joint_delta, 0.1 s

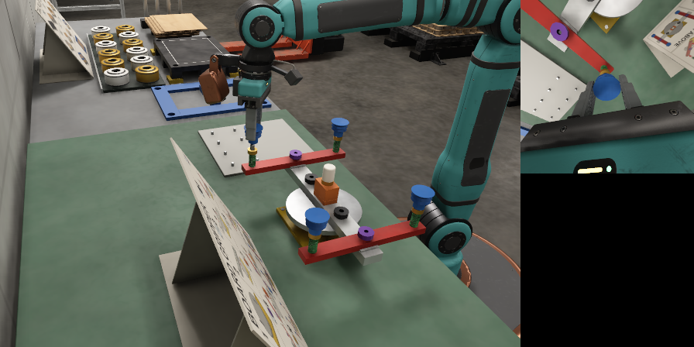R joints 11 -5 102 5 81 23, 607 -92 179, 4 7 -100, 57 82 8, 39. Base. Camera 942 716 632, -34 -77 -54, -92 38 4

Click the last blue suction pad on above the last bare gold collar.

R508496504519491490490 B500500500
